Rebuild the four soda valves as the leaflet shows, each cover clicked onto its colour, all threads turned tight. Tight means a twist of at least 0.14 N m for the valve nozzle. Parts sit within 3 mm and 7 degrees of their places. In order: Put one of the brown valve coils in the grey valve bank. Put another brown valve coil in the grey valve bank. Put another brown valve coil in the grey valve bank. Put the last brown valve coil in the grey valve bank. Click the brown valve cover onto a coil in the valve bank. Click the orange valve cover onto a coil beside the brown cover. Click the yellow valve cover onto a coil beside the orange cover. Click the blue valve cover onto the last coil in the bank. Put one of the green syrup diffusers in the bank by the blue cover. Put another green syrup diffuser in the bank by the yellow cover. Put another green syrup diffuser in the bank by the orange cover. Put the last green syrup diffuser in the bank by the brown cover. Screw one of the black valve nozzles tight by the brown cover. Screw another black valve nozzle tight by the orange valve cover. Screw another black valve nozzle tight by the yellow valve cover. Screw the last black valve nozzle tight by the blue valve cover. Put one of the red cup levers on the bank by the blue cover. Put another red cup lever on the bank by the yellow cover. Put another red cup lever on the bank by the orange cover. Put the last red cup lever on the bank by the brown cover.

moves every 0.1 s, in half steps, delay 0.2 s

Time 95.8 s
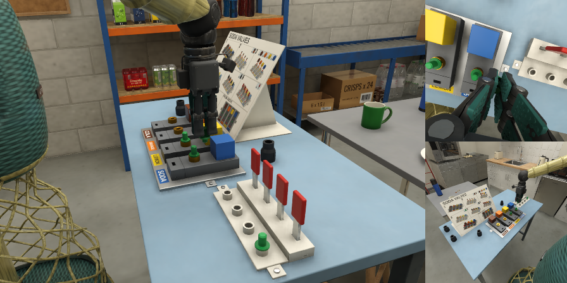C526 R492571417500600499530499405007e430471324

R461502606e543460581
R459506606e543464587
R458514604e544468591
R462522599e546476593
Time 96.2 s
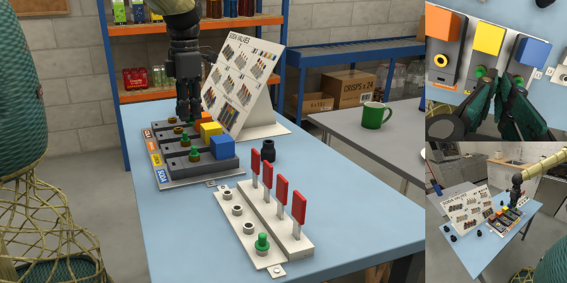C526 R483570439500600499530499405007e439461341

R467530589e543486589
R477536562
R489534535
R495522512
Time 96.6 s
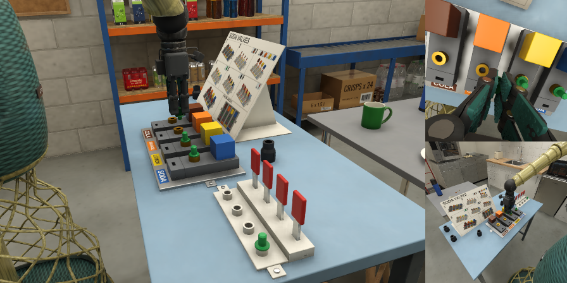C526 R475575460500600499530499405007e448455362

hold
hold
R500500502500498500500
R500500502
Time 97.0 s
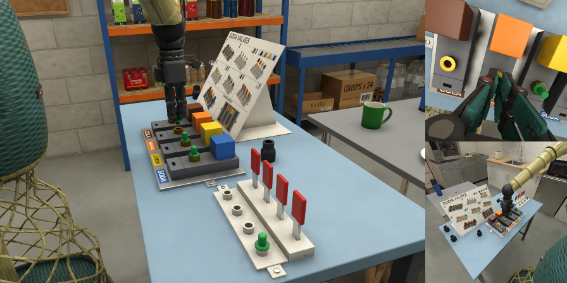C526 R473580465500600500530500405007e451455368

hold
R500500500
R500510502
R500520502
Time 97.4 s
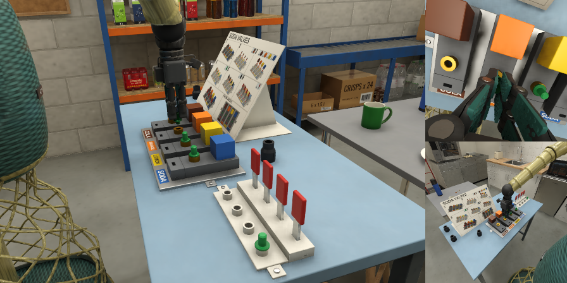C526 R473580465500600500531500405007e451455368

R500522502
R500518502
R498518500e510512503
R500520502
